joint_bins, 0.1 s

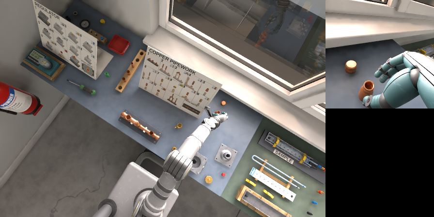R joints -5 57 -14 84 96 -9 -30, 654 -84 65, 37 22 -90, 51 -86 0, 36, tips 12 15 105, 18 64 105, 3 64 105. Torso joints 574. Base. Camera 315 102 1176, 17 9 -98, 53 -85 2

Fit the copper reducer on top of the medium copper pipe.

131 134 131 121 130 127 125 104 128 130 128 128 126 128 128 126 129 128 128 128 128
